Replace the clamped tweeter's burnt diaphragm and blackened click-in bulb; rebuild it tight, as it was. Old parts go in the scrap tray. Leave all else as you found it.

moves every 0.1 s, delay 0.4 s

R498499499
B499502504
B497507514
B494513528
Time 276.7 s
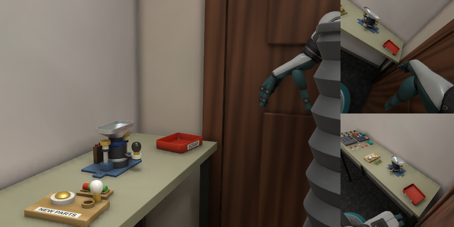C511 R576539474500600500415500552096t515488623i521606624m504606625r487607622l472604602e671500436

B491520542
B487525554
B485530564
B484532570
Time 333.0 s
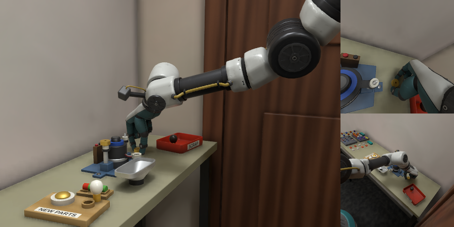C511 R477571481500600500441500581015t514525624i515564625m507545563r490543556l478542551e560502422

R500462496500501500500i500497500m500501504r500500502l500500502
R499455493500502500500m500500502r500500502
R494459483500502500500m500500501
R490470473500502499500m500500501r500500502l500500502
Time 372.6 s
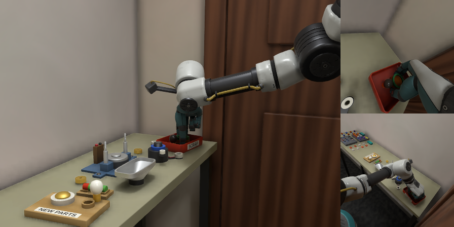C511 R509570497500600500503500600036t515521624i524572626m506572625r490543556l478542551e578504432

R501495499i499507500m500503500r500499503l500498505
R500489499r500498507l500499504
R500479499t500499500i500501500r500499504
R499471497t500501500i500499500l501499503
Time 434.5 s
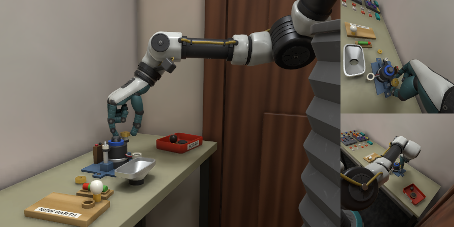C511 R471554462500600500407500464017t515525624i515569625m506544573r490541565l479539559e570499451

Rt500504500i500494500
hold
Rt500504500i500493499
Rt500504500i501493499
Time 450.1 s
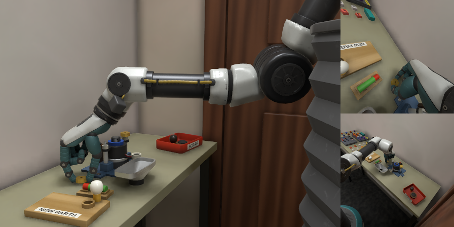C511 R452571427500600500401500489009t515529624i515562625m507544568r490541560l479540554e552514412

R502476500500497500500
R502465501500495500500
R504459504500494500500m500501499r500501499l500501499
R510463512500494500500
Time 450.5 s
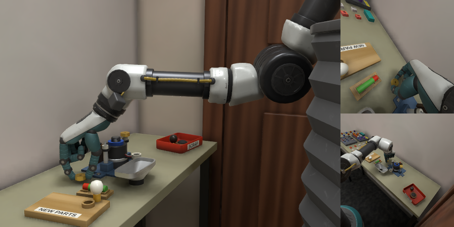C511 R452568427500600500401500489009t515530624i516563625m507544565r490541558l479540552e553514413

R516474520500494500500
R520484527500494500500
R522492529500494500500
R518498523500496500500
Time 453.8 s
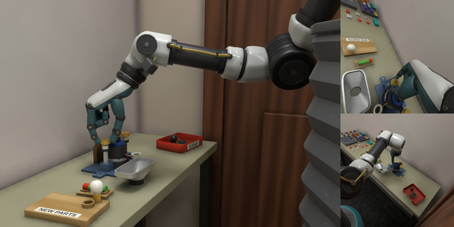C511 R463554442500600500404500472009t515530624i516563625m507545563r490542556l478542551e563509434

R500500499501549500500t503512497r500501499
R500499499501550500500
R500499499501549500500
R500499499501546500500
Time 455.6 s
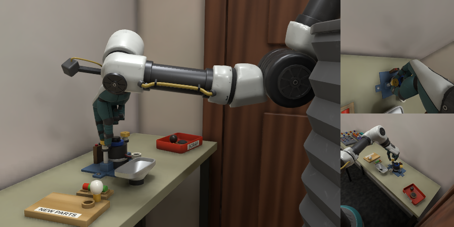C511 R463554442500600500456500590014t515527624i516566625m507545563r490543556l478542551e552515405

R518499501500481500500m500500505
R519499499500481500500r500499504
R516498493499480500500i500494499
R509498488500480500500i500494499
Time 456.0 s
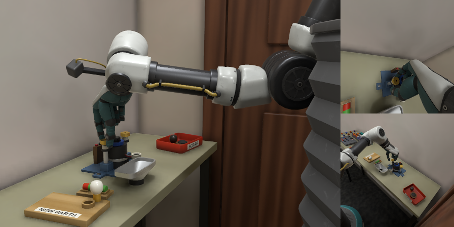C511 R464554441500600500444500583017t515525624i515571626m507543568r490542559l478540554e558517406

R502498485500481500500i501493499
R494498487499481501500
R488498491499480500500
R486499500500480500500i500502500
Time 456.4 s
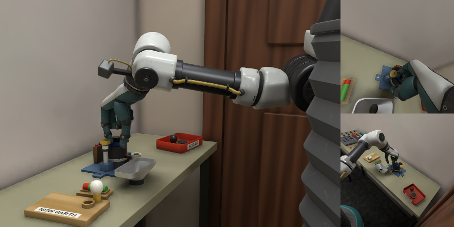C511 R471555440500600500423500564017t515525624i515570626m507543572r490540563l479539557e569519412

R487500507500481500500i500503500r500500501l500500501
R491499514500482500500i499504501
R497498518500484500500i499506501
R504498521501490500500i498507501
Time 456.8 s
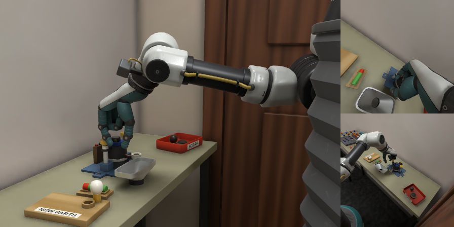C511 R469554435500600500409500540014t515525624i516565625m507543572r490540563l479539557e569518415

R511500519i498502500
R516500510500500500500i499497500m500500501
R518498500i500495500
R514498490
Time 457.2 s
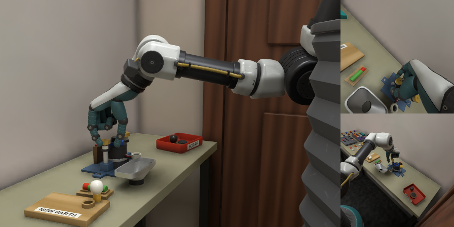C511 R465554440500600500401500517018t515525624i516572626m507544572r490540564l479539558e568514426

R508498483i501494499
R499499479i501495499
R490499480
R484499489
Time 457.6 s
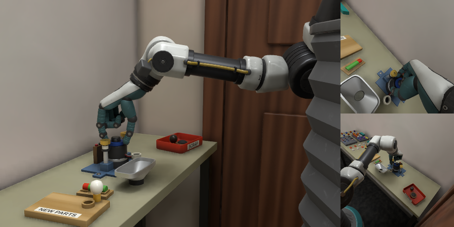C511 R471555445500600500401500516018t515525624i514573626m507543572r490540564l479539558e574514430

R482500499i500504501
R487500509
R493500516i499507501
R501499520i498506501
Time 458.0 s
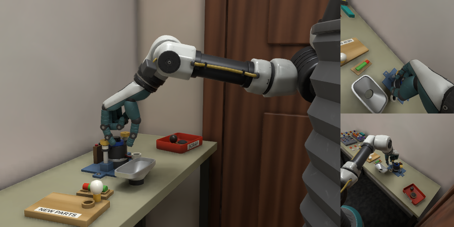C511 R470554437500600500401500516014t515525624i515565624m507543573r490540564l479539558e572516423

R509499519i498502500
R516499509i499497500
R518498499i500496499
R514498490i501495499
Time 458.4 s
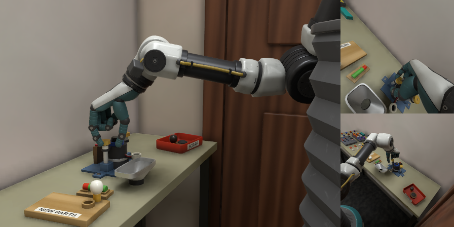C511 R465554440499600500401499515018t515525624i516572626m507544573r490540564l479539558e568514426

R508498483i501494499
R498499479i501495500
R490499480
R484500489
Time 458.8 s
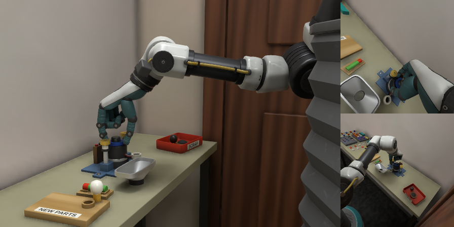C511 R471555445500600500401500516018t515525624i514573626m507544573r490540564l479539558e575514430

R483500499i500504501
R486500510i500505501
R492499516i499506501
R501499520i498507501
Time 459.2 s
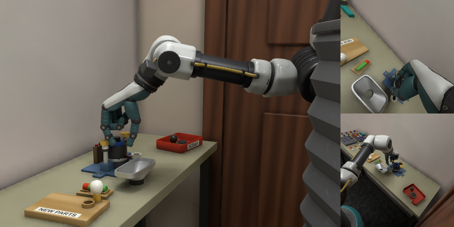C511 R470554437500600500401500516014t515525624i515565625m507544573r490540564l479539558e572516423

R510499520i498504500
R516500510i499498499
R518498500i500496499
R514498489i500495499
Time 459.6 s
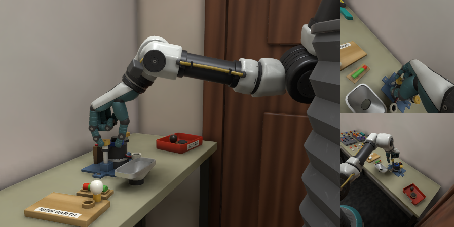C511 R465554440499600500401499515017t515525624i516571626m507544573r490540564l479539558e568514426

R508498482
R498499480i501496500
R490499481500498500500
R486499491500492500500
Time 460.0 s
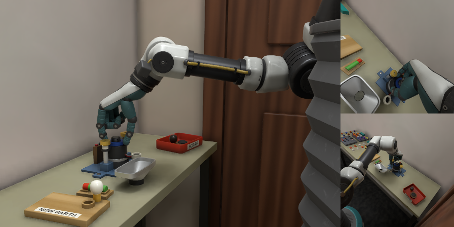C511 R471555445500600500401500516018t515525624i514572625m507544573r490540564l479539558e574514430

R484500501500485500500i500504501
R487499512500481499500
R490499516500480500500i499504500
R490497513500480500500i498505500
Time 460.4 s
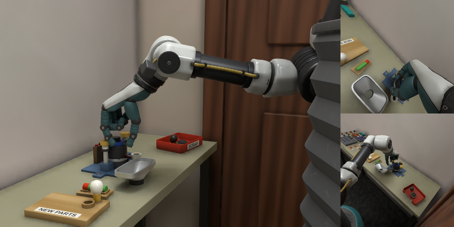C511 R470555437500600500401500514015t515525624i515565625m507544573r490540564l479539558e572516424

R490496507501481500500i498502500
R493496501500483500500i499499500
R498497498500485500500i500499500r500500501
R501497498500491500500i500498500m499500501l500500501
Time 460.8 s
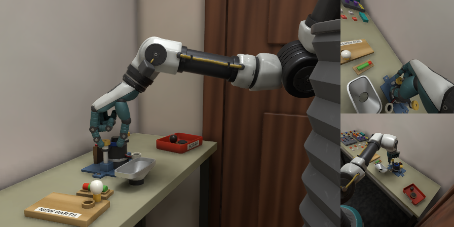C511 R465555441500600500401500487017t515525624i516571626m507544573r490540564l479539558e566511432

Rr500500501
Rr500500501
Rm500500501
hold
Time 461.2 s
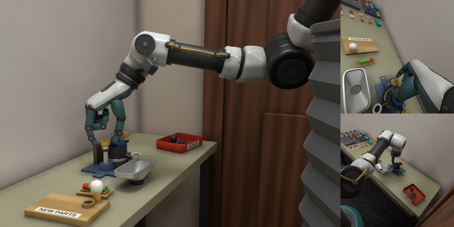C511 R463555442500600500406500465017t515525624i515570625m507544573r490540565l479539558e562508435

R500499499
Rt500504500i500494500
hold
Rt500504500i501494500
Rt500504500i501494500
Rt500499500i500498500
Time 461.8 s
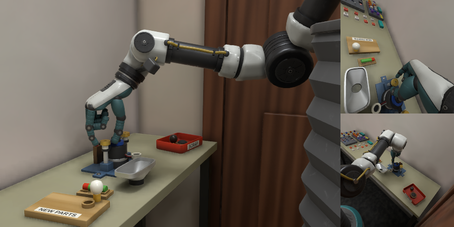C511 R463554442500600500407500464015t515526624i515569626m506543574r490540566l478539559e562508435

Rt501507498i501491497m500500499r500500499
Rt501515495i502484494m500500497r500500497l501500497
Rt502521493i503480492
Rm500500497r500500497
Ri503481493m500500497r500500497l501500498
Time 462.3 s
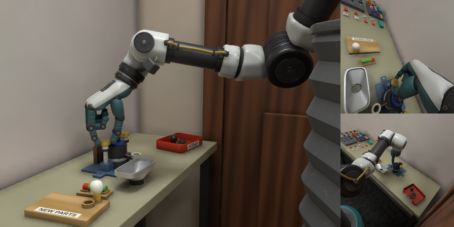C511 R462555442500600500407500464009t515529624i515562625m506543572r490540564l479539558e562508435

Rm500500497l501500498
Rm500500497r500500497l500500498
Rm500500497r500500497l500500498
hold
R501498499500505500500m500500497r500501497l500501498
R501498499500514500500
R501498499500522501500m500500497
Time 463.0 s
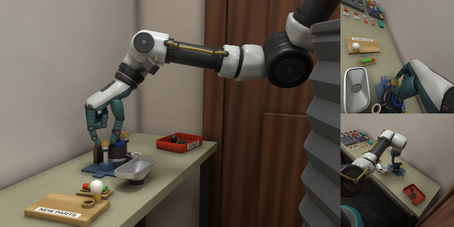C511 R463555442500600500407500464008t515530624i515562625m506544568r491540560l479539554e562508435

R501498499501524501500
R501498499501524500500m500501498r499501499l500501499
R501498499500524500500
R501498499500525500500
